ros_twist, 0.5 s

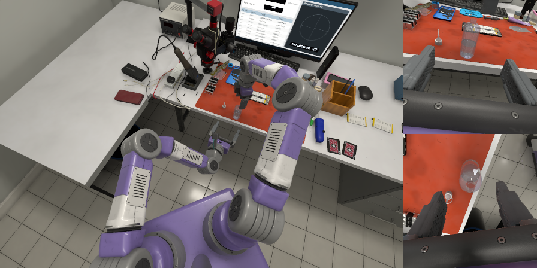R 512 -425 139, 1 0 -100, -96 30 -1, 70. L 413 -310 94, 66 -73 -17, -74 -67 0, 94. Camera 31 -24 885, 45 -18 -88, -37 -93 0

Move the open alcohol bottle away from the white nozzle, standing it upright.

right_twist: {linear: {x: 0.000, y: 0.002, z: -0.075}, angular: {x: 0.00, y: 0.00, z: 0.00}}
right_gripper: {position: 0.066}
left_twist: {linear: {x: 0.000, y: 0.000, z: 0.000}, angular: {x: 0.00, y: 0.00, z: 0.00}}
left_gripper: {position: 0.094}
